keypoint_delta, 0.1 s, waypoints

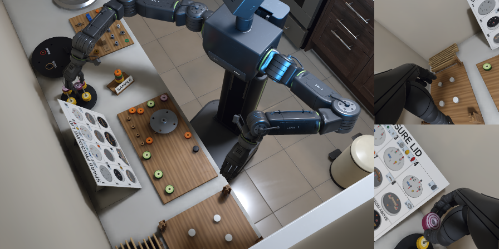R -439 1269 856, 0 100 0, -69 0 -73, 28, tips 13 18 104, 20 59 105, 6 59 105, -9 36 47, -19 35 42. L 181 1199 481, 0 100 0, 63 0 77, 81, tips 13 10 103, 18 -89 104, 3 -90 105, -11 -90 102, -24 -88 86. Base. Camera 1515, 2 88 47, 100 -2 0

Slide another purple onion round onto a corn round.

R453547521489500488505500512t500512498i499495499m499494498r500500500l500500500 L500500500 B500500499
